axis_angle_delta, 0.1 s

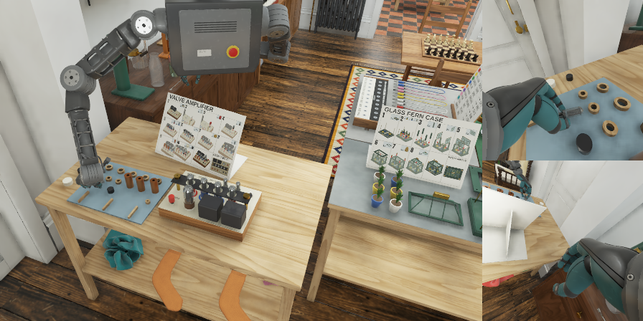R 378 76 1054, 0 -1 -100, -17 99 -1, 34, tips 15 22 125, 24 72 126, 7 71 126, -10 40 66. L -143 527 863, 31 -21 -93, -55 -83 0, 7, tips 15 -32 124, 15 -64 125, 7 -44 66, -10 -42 59. Base. Camera -1348 141 1936, 76 -15 -63, -17 -98 3

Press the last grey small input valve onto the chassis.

right position: 0.0 0.0 0.0; thumb: 0.0 -0.1 0.0; index: 0.0 0.0 0.0; middle: 0.0 0.0 0.0; ring: 0.0 0.0 0.0
left position: 0.0 0.0 0.0; rotation: 0.66 0.75 -0.09 0.2; gripper: 0.0; thumb: 0.1 -0.6 -0.1; index: 0.1 0.6 -0.1; middle: 0.0 0.0 0.0; ring: 0.0 0.0 0.0
